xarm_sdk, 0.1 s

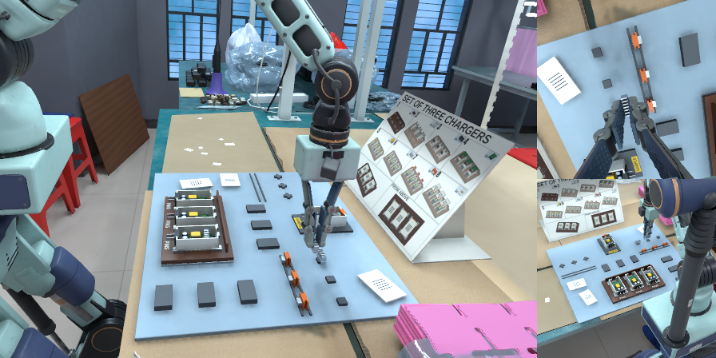R 550 -121 92, 1 0 -100, -100 3 -1, 9. Base. Camera 290 -722 489, 24 88 -41, 97 -23 8
arm.set_servo_cartesian([549.7, -121.0, 92.1, -179.5, 0.2, -91.9])
arm.set_gripper_position(57)
base.move(0.0, 0.0, 0.0)

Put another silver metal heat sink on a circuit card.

arm.set_servo_cartesian([507.9, -80.1, 95.2, -179.9, -0.1, -91.9])
arm.set_gripper_position(40)
base.move(-0.1, -0.1, 0.0)
